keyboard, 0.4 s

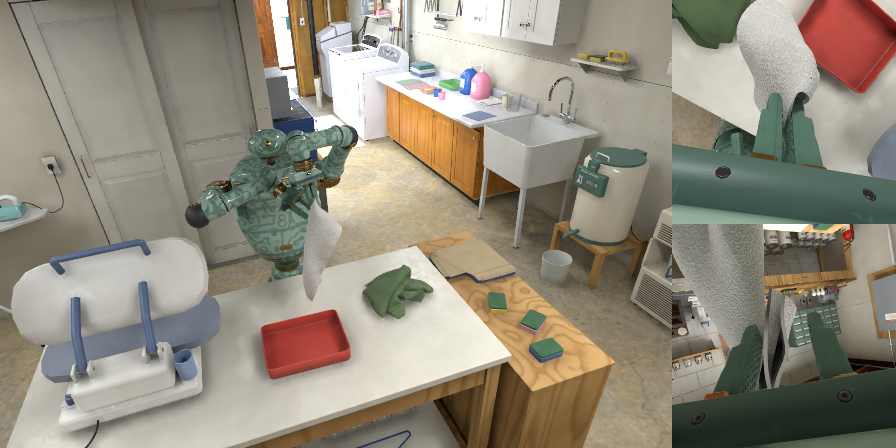R -161 770 1390, 73 43 -53, 59 -1 81, 40. L -136 698 1331, 16 96 -21, -80 0 -59, 5. Base. Camera 1162, -4 51 86, 100 8 0

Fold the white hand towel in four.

R> d24 f15 s21 L> x1
